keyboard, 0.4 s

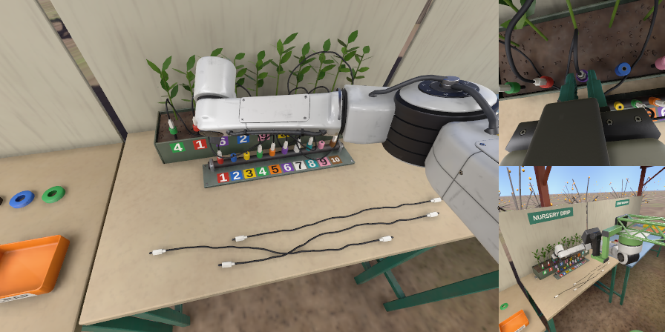R -90 384 507, -12 81 58, 98 0 20, 20. Base. Head -12 50. Camera 536, 0 77 64, 100 0 0

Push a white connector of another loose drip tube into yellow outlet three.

> d2 r11 s8 k1
